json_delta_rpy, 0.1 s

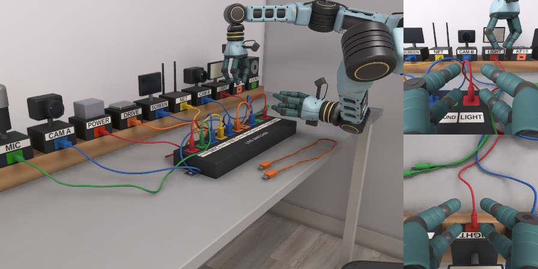R 607 -286 124, -6 4 -100, 53 85 0, 22, tips 18 -19 131, 19 19 131, -19 19 131, -19 -19 131. L 473 -82 101, 84 -53 6, -53 -85 -1, 23, tips 19 20 131, 19 -20 131, -19 -19 131, -19 19 131. Base. Camera 595 1049 369, 9 -94 -32, -99 -10 0

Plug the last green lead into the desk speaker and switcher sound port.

{"right": {"position": {"x": -8.9, "y": -7.4, "z": -4.1}, "rotation": {"roll": -0.9, "pitch": -1.4, "yaw": 0.0}}, "left": {"position": {"x": 0.7, "y": 0.8, "z": 13.6}, "rotation": {"roll": -3.1, "pitch": 7.3, "yaw": 0.3}, "grip": 0.20}}
